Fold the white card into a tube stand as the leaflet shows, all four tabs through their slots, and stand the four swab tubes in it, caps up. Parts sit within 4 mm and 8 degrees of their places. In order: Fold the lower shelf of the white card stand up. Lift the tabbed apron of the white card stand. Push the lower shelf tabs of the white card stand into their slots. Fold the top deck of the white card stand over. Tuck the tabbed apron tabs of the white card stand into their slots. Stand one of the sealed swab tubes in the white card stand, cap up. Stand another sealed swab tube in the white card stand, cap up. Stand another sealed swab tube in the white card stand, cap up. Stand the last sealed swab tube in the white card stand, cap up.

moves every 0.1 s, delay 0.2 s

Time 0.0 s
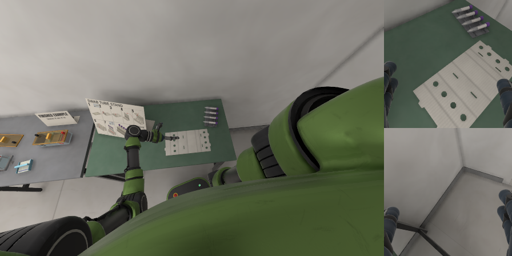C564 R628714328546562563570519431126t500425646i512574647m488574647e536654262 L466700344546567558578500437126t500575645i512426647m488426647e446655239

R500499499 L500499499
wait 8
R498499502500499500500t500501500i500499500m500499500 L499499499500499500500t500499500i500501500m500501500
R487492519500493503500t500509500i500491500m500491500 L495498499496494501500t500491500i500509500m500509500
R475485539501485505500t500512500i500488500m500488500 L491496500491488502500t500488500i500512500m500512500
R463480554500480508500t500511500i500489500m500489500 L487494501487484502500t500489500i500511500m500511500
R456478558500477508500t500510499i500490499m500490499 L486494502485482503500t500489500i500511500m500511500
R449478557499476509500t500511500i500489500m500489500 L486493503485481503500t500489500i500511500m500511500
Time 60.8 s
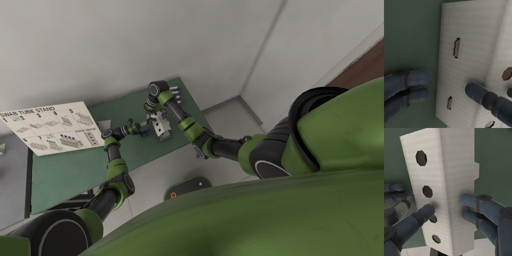C564 R453681357506600502589493545034t500474645i512525646m488525646e521644301 L438700350570562535555421528039t500529629i512472630m488472631e431649256

R503512500489500522500m500498500 Lt500501500
R503511500490501521500
R502510500491501519500m500497499 Li500499501
R501508500492500517500i500497499 Lt500502501
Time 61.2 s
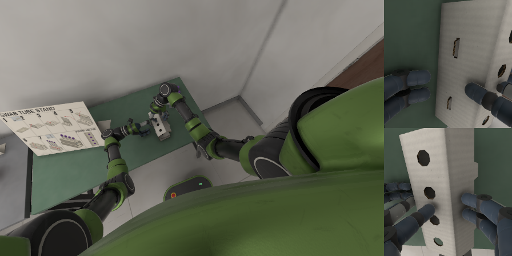C564 R454685358486599492588516545035t500474645i512526647m488526647e527646300 L438700350570562535555421528039t500528629i512472631m488472631e431649256

R500507499493500515500
R500505499495500511500i500497499m500496499
R500503499497500506500i500496499
Lt500503502
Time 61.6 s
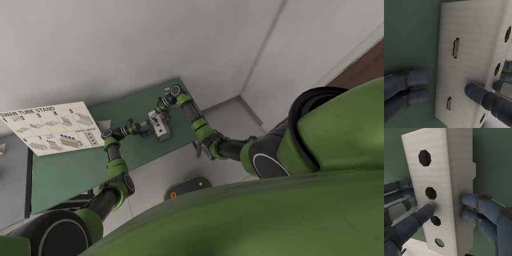C564 R454688358467593483583537542034t500474645i512526647m488526647e531647300 L438700350571562535555421528039t500528629i512472631m488472631e431649256

Li500499500
Rm500496499
Ri500496499
R499499498
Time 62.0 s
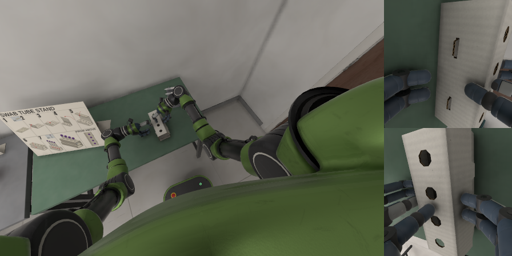C564 R454688358462591481581542541034t500474645i512525647m488525647e532647300 L438700349571561535555421528039t500528629i512472631m488472631e431649256

R499497498 Lt500504502
R498496498m500496499
R497497497
R496498497
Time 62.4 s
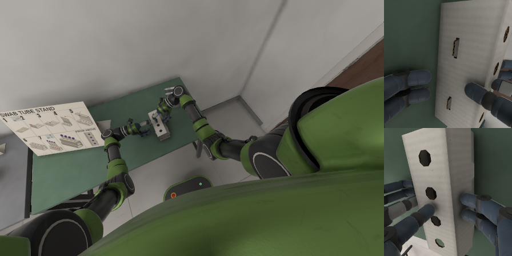C564 R454688358462591481581542541034t500474645i512525647m488525646e532647300 L438700349571561535555421528039t500528629i512472631m488472631e431649256

R495499496
R494500496m500495499 Li500498500
R495501496i500495499
R496503497 Lt500505502
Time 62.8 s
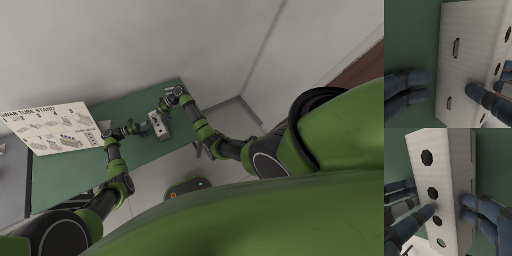C564 R453688357463591481581542540034t500474645i512525647m488526646e532647300 L438700349571561535555421528039t500528629i512473631m488472631e431649256

R496503497m500494499
R497503497i500494499
hold
Rm500493499 Lt500506502
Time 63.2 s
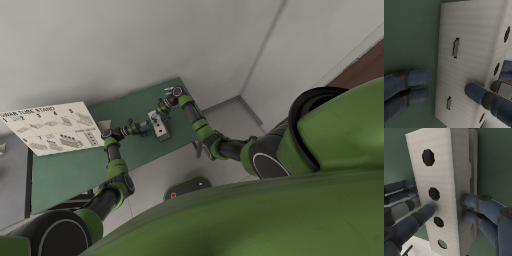C564 R453688357463591481581542540034t500474645i512526646m488526646e532647300 L437700349571561535554421527038t500528629i512472630m488472631e430649256

Ri500494500m500493500
Lm500498500
Ri500494500 Lt500507502
hold
R496502497i500494499
R495503497 Lm500498501
R495503496 Lt500508503i500498501
R494503496m500493499
R494504495
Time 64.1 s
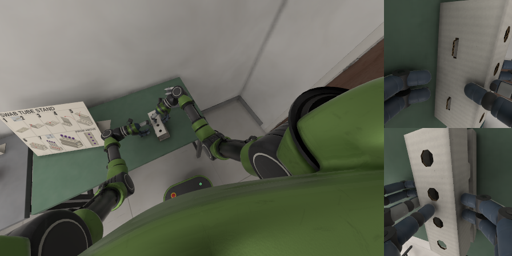C564 R452689357463591481581542540033t500474645i512524647m488525647e531647300 L437700349571561535554421527038t500527629i512472630m488472630e430649256

R493504495
R493504495 Lt500509504
R493505495 Lt500510504
hold
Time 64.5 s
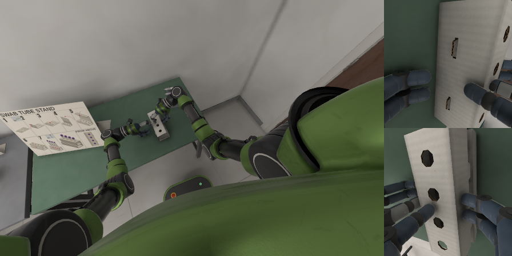C564 R452689357463591481582541541034t500474645i512525647m488525647e531647300 L437700349571561536554421527038t500527628i512472631m488472631e430649256

R494505495i500493499 Lt500511504
Rm500491499 Lt500512504
Ri500492499
Li500498500
Rt500501500m500490498 Lt500513505
hold
R494504495 Lt500514505
Ri500491499m500489499
R494503495 Lt500514505
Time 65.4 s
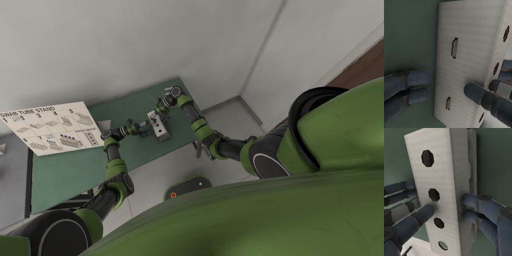C564 R451689357463591482582541541034t500474645i512526646m488526646e531647300 L437700349571561536554420527038t500527629i512472631m488472631e430649256

R494503495 Lt500515505m500498500
R494503495m500488498
Ri500490498
Rt500499500m500487498 Lt500516504
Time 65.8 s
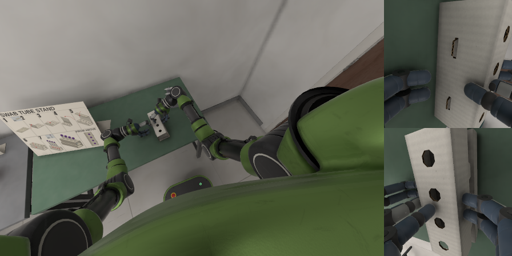C564 R451688357463591482582541540034t500475645i512526647m488527647e531647300 L437700349571560536554420527038t500527629i512472631m488472631e430649256

R495503495i500489498 Lt500516504
Rm500487498
hold
Rm500486497
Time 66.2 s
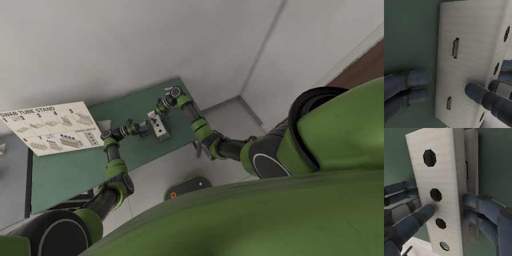C564 R451689356463591481582541540034t500475645i512526647m488526647e531647300 L437700349571561536554420527039t500528629i512473630m488473630e430649256

Ri500488498m500485497
R496504496
R497505496t500499501
R498507497t500500501i500487498m500485497 Lt500516505i500497501
R500508498m500485497
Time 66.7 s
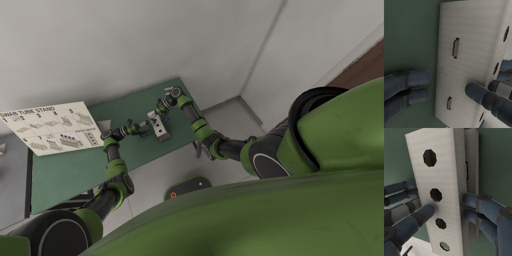C564 R451689356463591481581542540035t500474645i512526647m488526647e531647300 L437700349571561536554420527039t500528629i512473630m488473630e430649256

R501509498i500488497
R503509499m500486496 Lm500497501
R503510499t500503500
R504510500t500505500i500491497 Lt500516504
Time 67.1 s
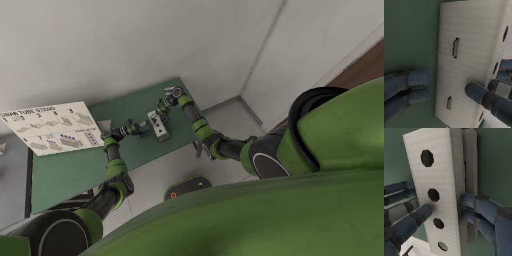C564 R452689357462590481581543540035t500471646i512523647m488524647e532647301 L437700349571561536554420527038t500528630i512473630m488473630e430649256

R504510499t500507500m500489497
R503509499i500494498m500491497 Lt500515503
Rt500510499i500495498
Rt500512498i500496498m500493497 Lt500513502i500497501
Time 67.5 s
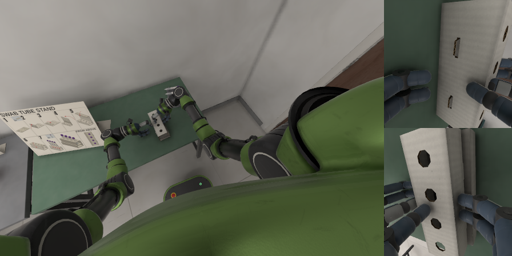C564 R453690358460590480580544540035t500468647i512520646m488521646e532647301 L437700350571561535555421528041t500531631i512472631m488472631e430649257

Rt500513498i500497499m500494498 Lt500512502
Rt500514498i500498499m500494498 Lt500511502
Rt500507498i500498500m500496499 L505501501t500510502
Rt500508498i500497500 Lt500509502
R501510498 Lt500508501
R501510498m500496500
R501512498 Lt500507501
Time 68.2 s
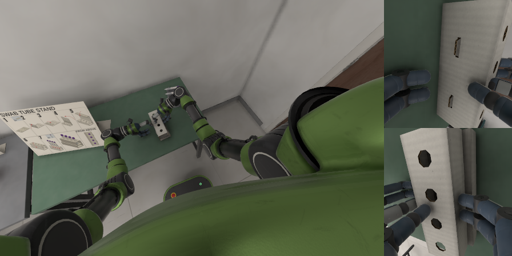C564 R454690358460589480580545540036t500468646i512521646m488521646e532647301 L437700350571561535555421528043t500532631i512472631m488472631e430649257

hold
R500513497 Lt500506502
Rm500497499 Lt500506502i500499501m500499501
R500512497 Lt500505502
Li500499500
